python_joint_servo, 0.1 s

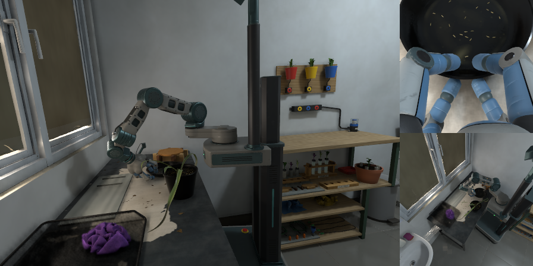R joints 13 -53 63 86 35 72 -90, 465 51 30, -41 -58 -71, -29 82 -50, 30, tips 0 -24 157, 25 0 157, 0 24 158, -24 0 157. Torso joints 581. Base. Camera 161 1067 424, 3 -98 -18, -100 -2 -5
arm.servo_j([0.224, -0.923, 1.097, 1.503, 0.611, 1.255, -1.563])
arm.gripper.move(0.030)
arm.move_thumb(0.000, -0.024, 0.157)
arm.move_index(0.025, 0.000, 0.157)
arm.move_middle(0.000, 0.024, 0.158)
arm.move_ring(-0.024, 0.000, 0.157)
torso.move(0.581)
base.move(0.000, 0.000, 0.000)

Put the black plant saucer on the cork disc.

arm.servo_j([0.224, -0.923, 1.096, 1.503, 0.610, 1.256, -1.563])
arm.gripper.move(0.024)
arm.move_thumb(0.000, -0.019, 0.157)
arm.move_index(0.020, 0.000, 0.157)
arm.move_middle(0.000, 0.019, 0.157)
arm.move_ring(-0.020, 0.000, 0.157)
